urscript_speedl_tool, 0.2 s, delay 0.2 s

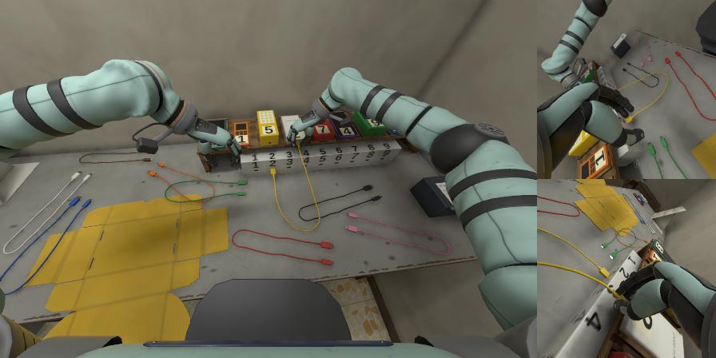R 102 412 446, 0 100 0, -99 0 -11, 6, tips 14 31 103, 21 49 105, 7 51 105. L -107 321 286, 0 100 0, -99 0 -16, 29, tips 13 -19 104, 20 -60 105, 6 -60 105. Base. Head 0 48. Camera 538, 0 81 59, 100 0 0

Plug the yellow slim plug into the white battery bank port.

speedl(in_tool([-0.010, -0.002, 0.001, 0.00, 0.00, 0.00]), a=5) # right
rq_move(255) # right
set_thumb([0.005, 0.012, -0.010]) # right
set_index([-0.005, -0.010, -0.005]) # right
set_middle([0.000, -0.010, -0.005]) # right
speedl(in_tool([0.000, 0.000, 0.000, 0.00, 0.00, 0.00]), a=5) # left
rq_move(164) # left
set_thumb([0.000, 0.000, 0.000]) # left
set_index([0.000, 0.000, 0.000]) # left
set_middle([0.000, 0.000, 0.000]) # left
set_base([0.000, 0.000, 0.00])
set_head([0.00, 0.00])
